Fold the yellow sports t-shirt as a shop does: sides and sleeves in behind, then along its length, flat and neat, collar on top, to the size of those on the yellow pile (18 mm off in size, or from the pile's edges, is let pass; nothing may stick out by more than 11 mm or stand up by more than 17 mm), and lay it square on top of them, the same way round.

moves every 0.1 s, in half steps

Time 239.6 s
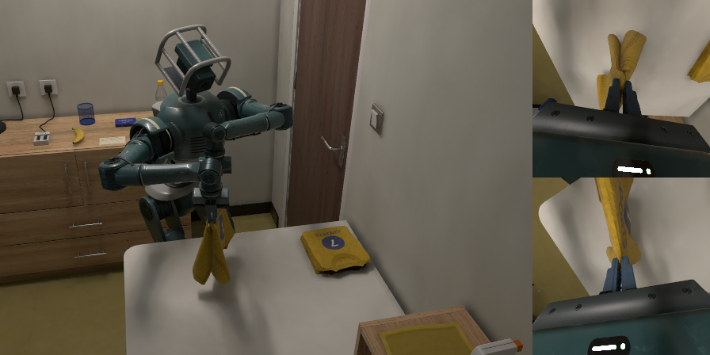C530 R463750607499598521600501504004e391708606 L462748645501598480600500504007e519701704

hold
hold
hold
hold
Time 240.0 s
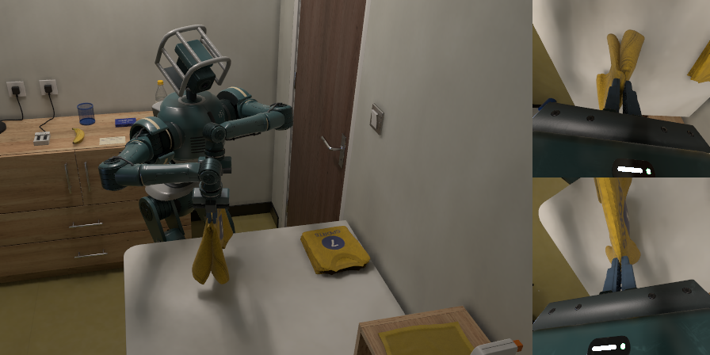C530 R463750607499598521600501504004e391708606 L462748645501598480600500504007e519701704

hold
hold
hold
hold
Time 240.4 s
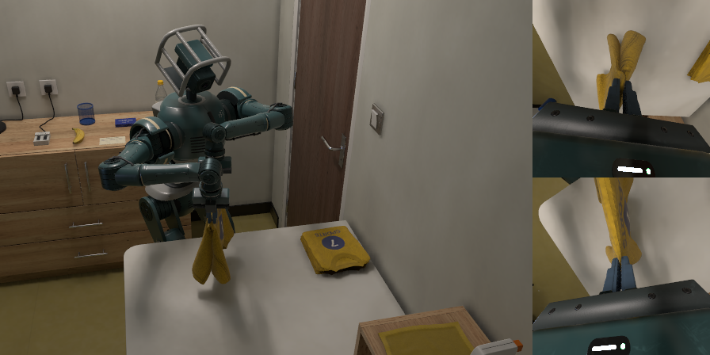C530 R463750607499598521600501504004e391708606 L462748645501598480600500504007e519701704

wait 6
B501500496
B504501486
B507502472
B511503459
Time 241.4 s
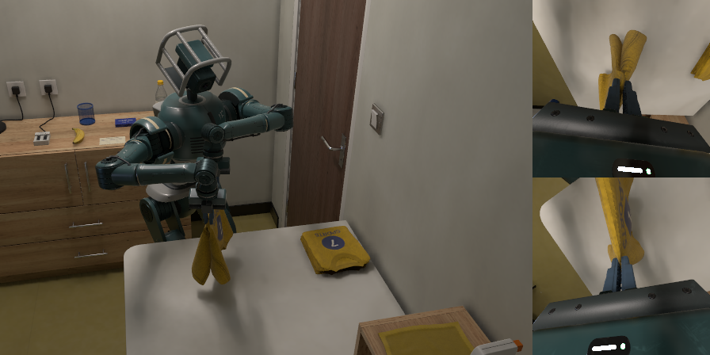C530 R461750606499598521600501501004e387708607 L461748644501598480600500502007e519701700

B514504447
B516505437
B518505429
B519505426
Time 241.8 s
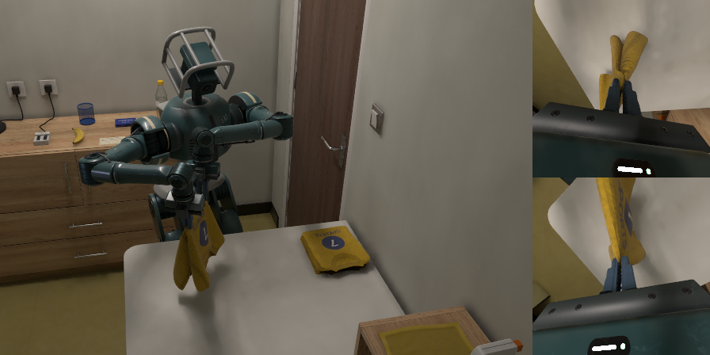C530 R443750599503598521598501482004e371708613 L450748636497598480598500482007e518701681

B520505424
B520505424
B518505429
B516504435
